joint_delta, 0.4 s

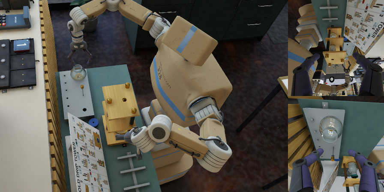R joints 110 51 -122 76 -64 32 -55, 443 -384 156, 2 34 -94, -99 11 1, 67, tips 0 -42 145, 0 42 147. L joints 144 46 -118 98 -68 57 -33, 368 232 397, -5 -50 -86, 99 -10 1, 90, tips 0 54 146, 0 -53 147. Torso joints 462. Base. Camera 614 665 1436, -29 -47 -83, -93 35 13

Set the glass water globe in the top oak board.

R407460478370570532439501t500499500i500500500 L500500500501500500500501t500500500i500499500 B500500500
